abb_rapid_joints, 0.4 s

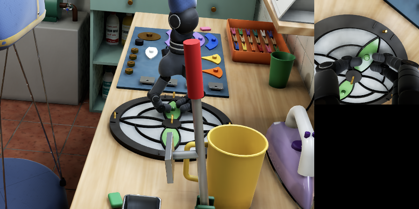R joints 113 47 -123 109 -70 9 114, 724 -324 855, -1 0 -100, 82 57 0, 21, tips 0 -22 158, 15 22 160, -15 20 160. Torso joints 614. Base. Camera 869 -1579 1522, -14 88 -46, 98 19 7
MoveAbsJ [112.6,47.0,-123.4,109.1,-69.7,9.2,114.2], vmax, fine, tool0;
g_MoveTo 20.8;
Set_thumb [0.0,-22.4,158.5];
Set_index [15.2,22.2,159.5];
Set_middle [-15.2,19.6,159.6];
Set_torso [613.9];
Set_base [0.0,0.0,0.0];

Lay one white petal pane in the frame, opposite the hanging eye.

MoveAbsJ [113.6,47.1,-122.8,109.3,-70.8,10.1,114.3], vmax, fine, tool0;
g_MoveTo 21.1;
Set_thumb [0.0,-22.3,158.5];
Set_index [15.2,21.0,159.6];
Set_middle [-15.2,21.7,160.6];
